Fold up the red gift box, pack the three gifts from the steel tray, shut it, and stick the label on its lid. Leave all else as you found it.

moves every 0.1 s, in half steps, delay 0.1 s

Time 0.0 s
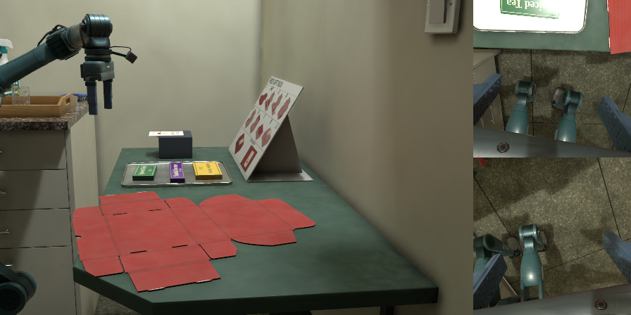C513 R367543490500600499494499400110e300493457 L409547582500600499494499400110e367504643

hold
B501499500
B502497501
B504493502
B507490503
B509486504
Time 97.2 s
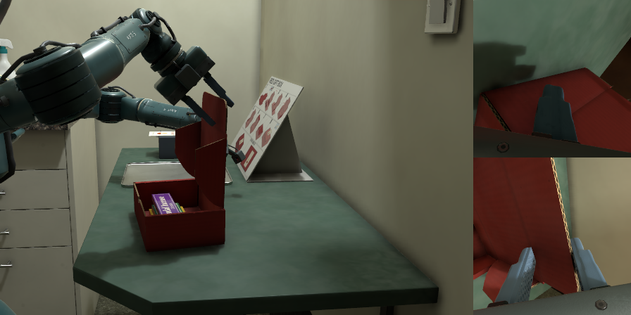C513 R491534493576562522559421518033e442515408 L486585520507562422536426444000e413544591

R475524494519500438500 L496502500
R483534494517500440490 L497502498
R489534495516500442492
R492530497516500442496
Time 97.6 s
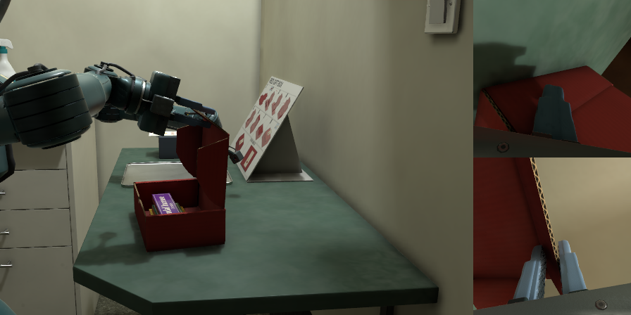C513 R487537492593524528523403507013e442521402 L485585519507562422536426444000e413544591

R498520499518500443500
R500516500515500455500e510542514
hold
hold
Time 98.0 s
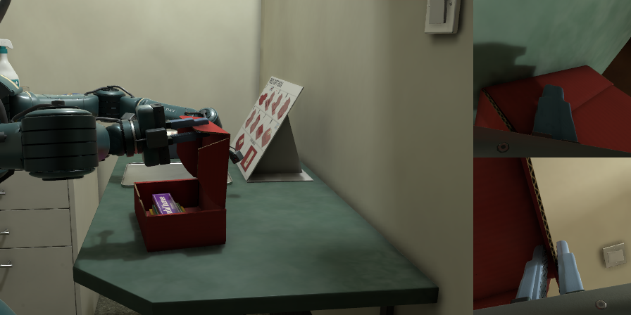C513 R486540491595487529487401496013e445531403 L485585519507562422536426443000e412544591

R503502499498502499500
hold
hold
R500500500500500500500
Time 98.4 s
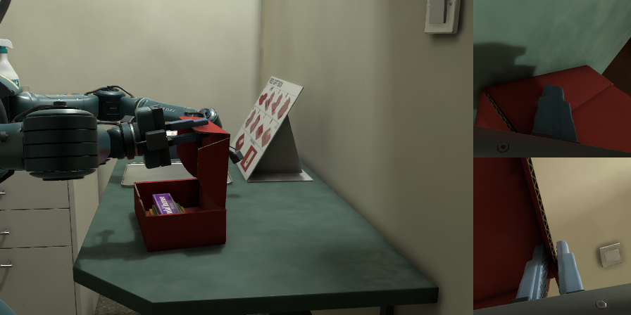C513 R485540491595485529486401496012e445532403 L485585519507562422536426443000e412544591

hold
hold
hold
hold
R507506500502502494500
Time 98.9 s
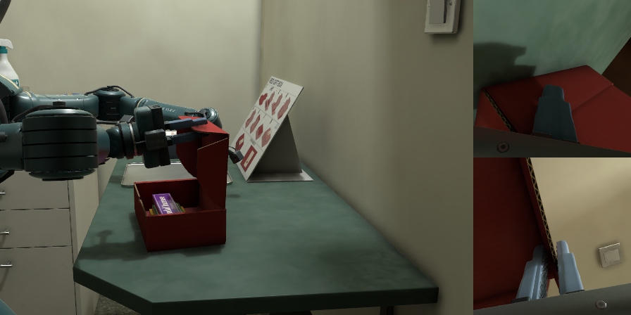C513 R485540491595485529486401495012e445532403 L485585519507562422536426443000e413544591

R510506499504502486500
R510508499502502489500
R506506499498502499500
R496500495496502514500
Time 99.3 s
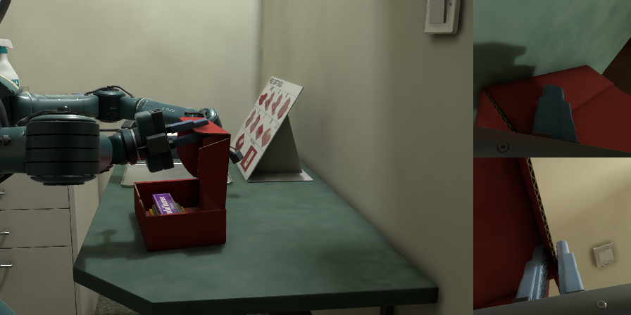C513 R486540492593478529479402493013e445534404 L485585519507562422536426443000e412544591

R484494492492502528500
R476488489488502533500
R473484490489500536512
R475462491487502546500e490466489
